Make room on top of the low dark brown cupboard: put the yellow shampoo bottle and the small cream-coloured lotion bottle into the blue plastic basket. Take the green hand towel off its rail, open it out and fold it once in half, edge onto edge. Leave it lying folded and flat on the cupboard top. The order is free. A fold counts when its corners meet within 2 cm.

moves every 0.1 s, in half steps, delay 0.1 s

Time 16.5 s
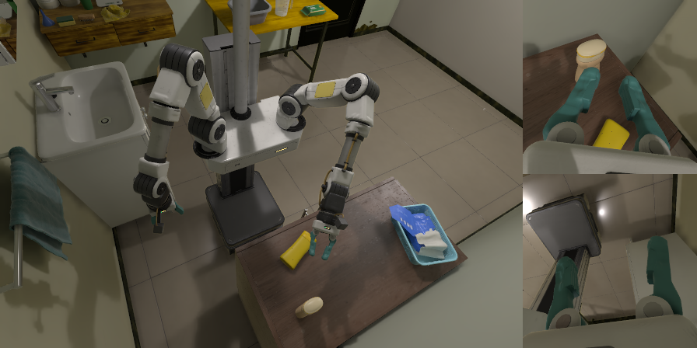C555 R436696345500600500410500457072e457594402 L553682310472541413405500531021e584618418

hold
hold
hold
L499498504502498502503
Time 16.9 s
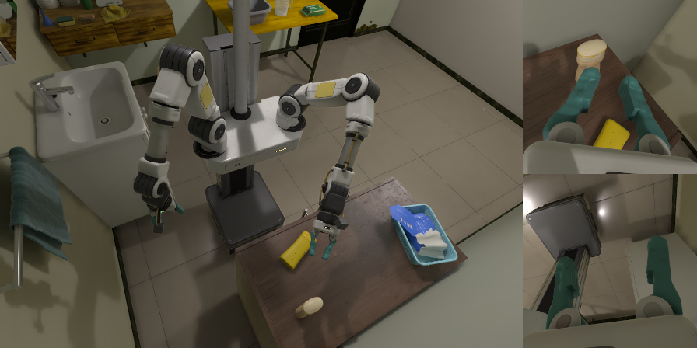C555 R436696345500600500410500457072e457594402 L553682310472541413405500531021e584618418

L501500504503494507513
L501504506506488511500
L503506508510480516525
L502508510511476520500e457472492
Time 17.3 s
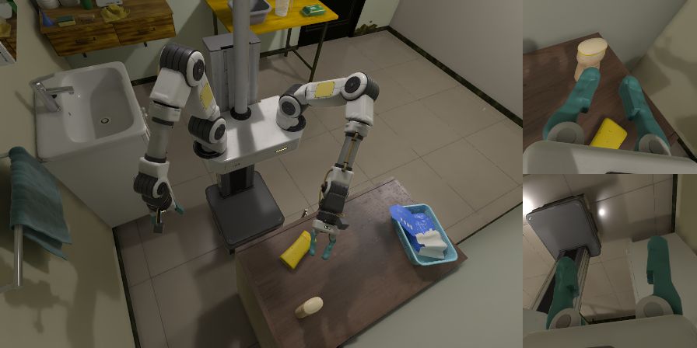C555 R436696345500600500410500457072e457594402 L553683310473541413404497528021e583617418

L502508510513472524519e453472491
L502508510515472524500e453474491
L502508510514472526510e453476493
L504510511514472526500e453478493
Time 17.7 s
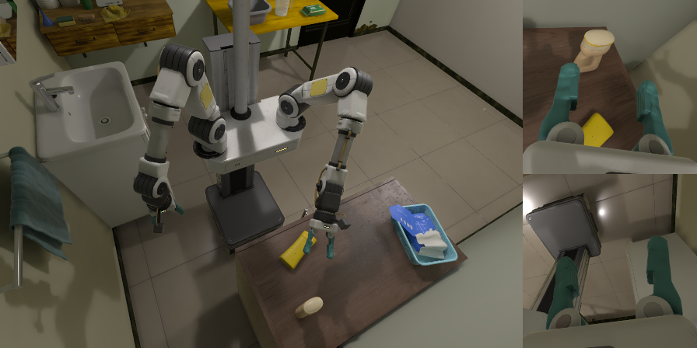C555 R436696345500600500410500457072e457594402 L554685311482546413403479509059e575612417

L504512513514470526504e449480492
L504512513517470525500e445480492
L504512515517470525500e442482493
L504512515515470524500e444486494
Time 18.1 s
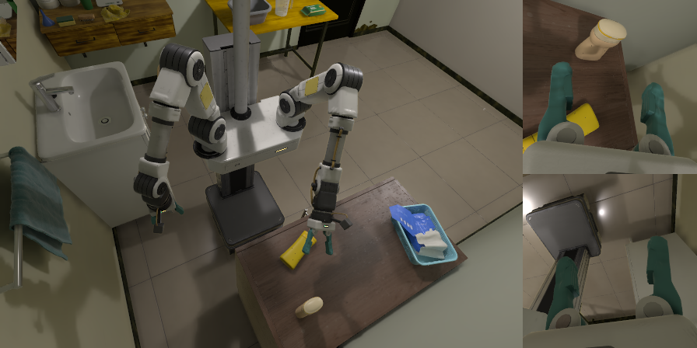C555 R436696345500600500410500457072e457594402 L555687313489551415407464490072e565608416

L504514517515470524500e450490495
L504514517514470526500e458492496
L504514517514470526500e468496497
L504514515515470524500e474498496
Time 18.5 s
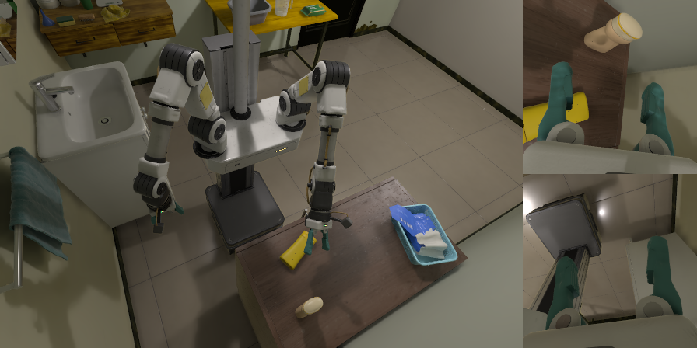C555 R436696345500600500410500457072e457594402 L555690316497560420421450466072e556606415

L504514515517472525500e482500497
L504514517516472527500
L504516517514470526500
L504516517514470526500
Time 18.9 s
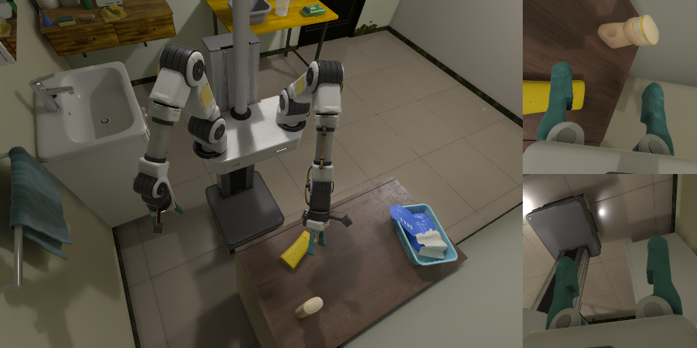C555 R436696345500600500410500457072e457594402 L556693318501567426436443448072e552605415

L502514516515470524500
L504514517515472524500
L504514517515472524500
L502514516514472526500
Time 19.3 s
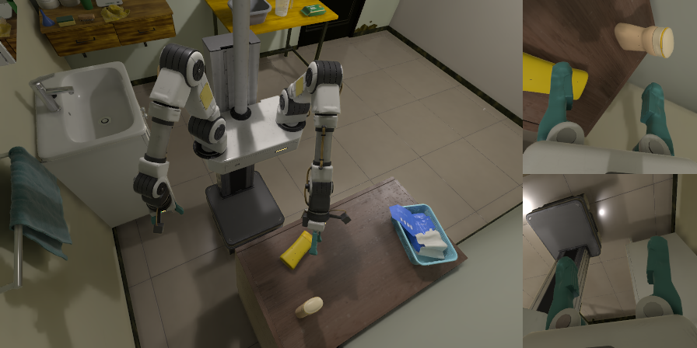C555 R436696345500600500410500457072e457594402 L556697321503575434462440430072e552606414

L502514516516472527500
L502514516516470527500
L502514516514472526500
L502514516514472526500
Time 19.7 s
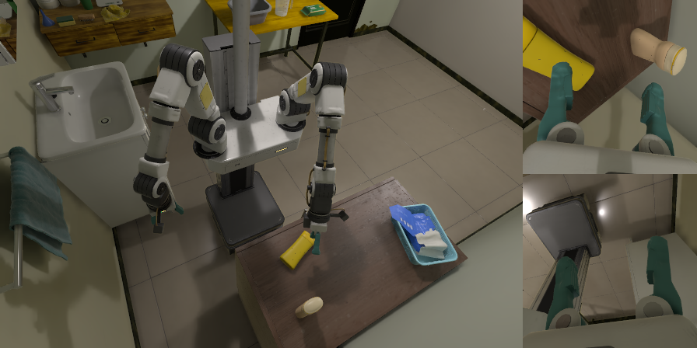C555 R436696345500600500410500457072e457594402 L557700324501582443487444418072e555607414

L504514517514472526500
L503516519514472526500e539512498
L501518518514470526500e543514498
L501520520514470526500e540516500
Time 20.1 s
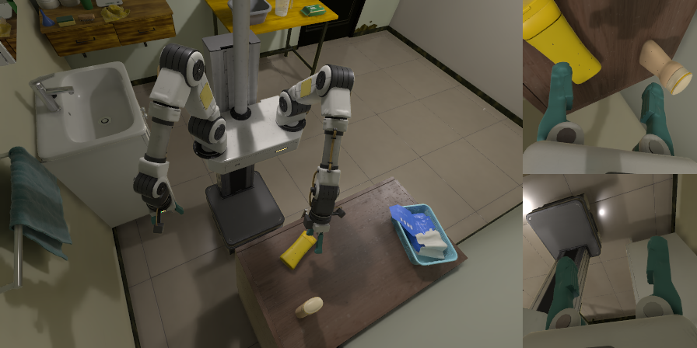C555 R436696345500600500410500457072e457594402 L557703327496587451513452413072e561608413

L501522522514472526500e536518499
L502524525514472526500e538518502
L502524527516472527500e544520502
L504526527516472527500e544522502
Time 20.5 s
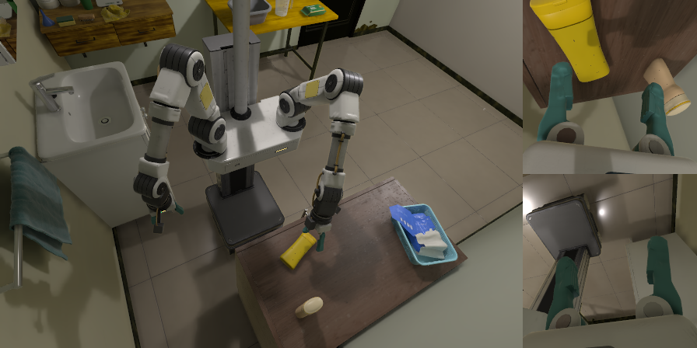C555 R436696345500600500410500457072e457594402 L557707331490591459538465414072e568611413

L504526527514472526500e544524504
L502524527515472524500e542524506
L500524524515472524500e542526506
L501522522513474524500e540526506
